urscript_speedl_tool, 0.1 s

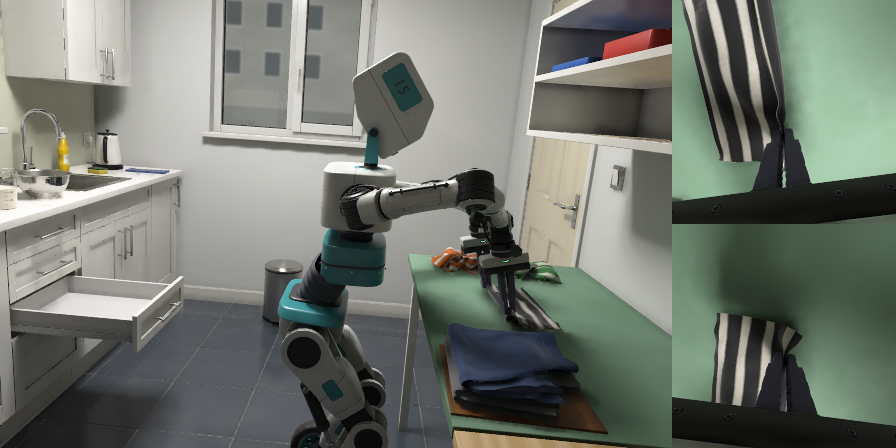R 535 520 1462, 23 97 0, -97 23 1, 8. L 536 521 1700, 23 97 -1, -97 23 1, 5. Base. Camera 1353, 1 20 98, 100 -7 0

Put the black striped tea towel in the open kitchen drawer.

speedl(in_tool([-0.006, -0.009, -0.112, 0.28, 0.04, -0.01]), a=5) # right
rq_move(246) # right
speedl(in_tool([0.000, -0.017, -0.116, 0.30, 0.00, -0.03]), a=5) # left
rq_move(246) # left
set_base([0.000, 0.000, 0.00])
